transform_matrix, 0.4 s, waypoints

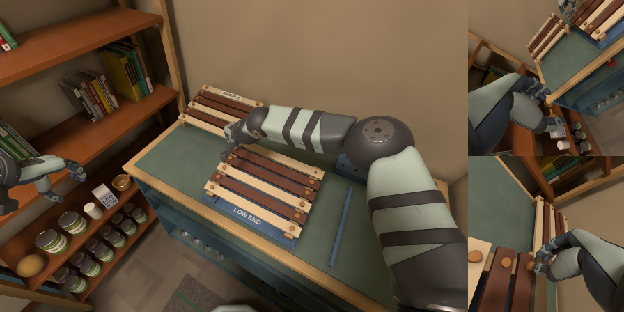R 648 1 147, 22 -12 -97, 85 50 13, 9, tips 12 28 104, 20 49 106, 5 51 104, -8 37 47. L 396 380 257, 1 -1 -100, -94 34 -1, 45, tips 13 -11 104, 18 -68 105, 3 -68 106, -11 -68 102. Base. Head 0 49. Camera 132 1 671, 66 0 -75, 0 -100 0
right matrix: -0.472 0.855 0.215 0.648 0.855 0.504 -0.123 0.001 -0.213 0.126 -0.969 0.147; gripper: 0.009; thumb: 0.012 0.028 0.104; index: 0.020 0.049 0.106; middle: 0.005 0.051 0.104; ring: -0.008 0.037 0.047
left matrix: -0.343 -0.939 0.006 0.396 -0.939 0.343 -0.012 0.380 0.009 -0.010 -1.000 0.257; gripper: 0.045; thumb: 0.013 -0.011 0.104; index: 0.018 -0.068 0.105; middle: 0.003 -0.068 0.106; ring: -0.011 -0.068 0.102
base: 0.000 0.000 0.000
head: 0.000 0.851

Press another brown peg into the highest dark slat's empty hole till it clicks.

right matrix: -0.473 0.855 0.214 0.660 0.855 0.504 -0.123 0.004 -0.213 0.124 -0.969 0.135; gripper: 0.020; thumb: 0.012 0.023 0.104; index: 0.020 0.056 0.106; middle: 0.006 0.056 0.105; ring: -0.008 0.034 0.054
left thumb: 0.013 -0.010 0.104
head: -0.002 0.849
